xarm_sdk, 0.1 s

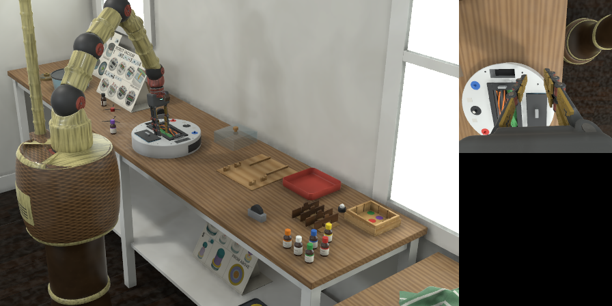R 562 256 151, 2 -14 -99, -100 -8 -1, 40. Base. Camera -812 -2365 1400, 50 75 -42, 83 -55 0
arm.set_servo_cartesian([562.0, 256.3, 151.3, -179.7, -8.2, -85.5])
arm.set_gripper_position(259)
base.move(0.0, 0.0, 0.0)

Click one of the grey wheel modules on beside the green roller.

arm.set_servo_cartesian([564.8, 201.9, 155.1, -179.9, -12.6, -85.5])
base.move(0.0, -0.1, 0.0)
